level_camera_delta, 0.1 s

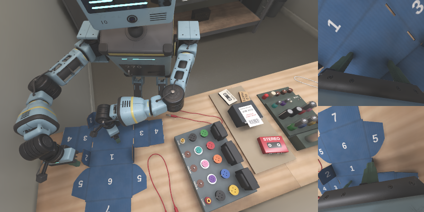R -393 696 113, 17 98 -11, -98 16 -10, 0. L -275 779 285, -8 99 -6, -56 0 83, 100. Base. Camera 795, -3 86 50, 100 3 0

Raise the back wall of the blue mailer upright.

R505536487498499500501 L500515500500500500501 B500500500
